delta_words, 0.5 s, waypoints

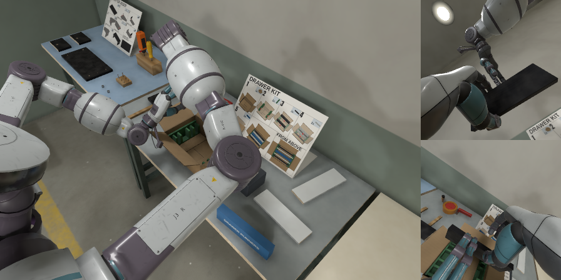R -53 628 929, -1 100 -1, 75 1 66, 46, tips 21 25 153, 30 92 154, 6 91 154. L -101 702 958, 78 0 62, -5 100 6, 68, tips 22 -13 153, 30 -101 155, 6 -101 154. Base. Camera 1009, 0 71 70, 100 0 0

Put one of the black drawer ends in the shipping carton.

R left 2 down 42 near 5 tipaway 2 cw 2 tipleft 2 close 24t500514500i500488500m500488500 L up 1 tipaway 0 close 15t504465494i500523497m500509499 B500500500
